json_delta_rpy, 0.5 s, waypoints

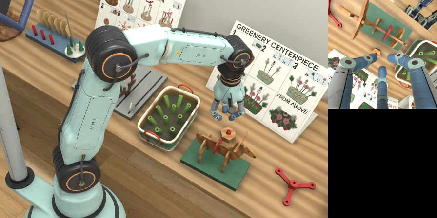R 369 -268 233, -3 -5 -100, 0 100 -5, 23, tips 0 -20 147, 17 10 146, -17 10 146. Base. Camera -354 -501 1161, 53 34 -78, 55 -84 0

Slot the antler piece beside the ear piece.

{"arm": {"position": {"x": 30.6, "y": 201.4, "z": -26.7}, "rotation": {"roll": 1.5, "pitch": -0.9, "yaw": -0.1}, "thumb": {"thumb_x": 0.0, "thumb_y": 0.2, "thumb_z": -0.1}, "index": {"index_x": 0.2, "index_y": 0.0, "index_z": 0.0}, "middle": {"middle_x": 0.6, "middle_y": 0.1, "middle_z": 0.0}}}
